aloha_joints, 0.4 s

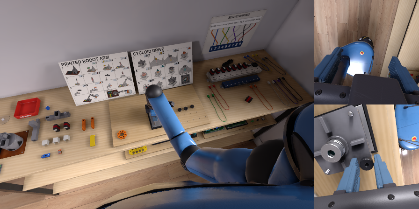R joints -14 14 90 0 -104 -71, 511 -112 984, 0 0 -100, -99 10 0, 30. L joints 86 -2 115 0 -113 0, 102 548 1012, 0 1 -100, 100 -8 0, 94. Torso joints 845. Base. Head -15 57. Camera 98 -18 1758, 53 -14 -84, -26 -97 0
[1.504, -0.035, 2.009, 0.000, -1.966, -0.008, 1.00, -0.238, 0.248, 1.567, -0.003, -1.811, -1.233, 0.32, 0.845, 0.000, 0.000, 0.000, -0.259, 0.993]

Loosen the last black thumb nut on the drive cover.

[1.504, -0.035, 2.009, 0.000, -1.966, -0.008, 1.00, -0.240, 0.252, 1.563, -0.006, -1.815, -0.276, 0.32, 0.845, 0.000, 0.000, 0.000, -0.258, 0.993]
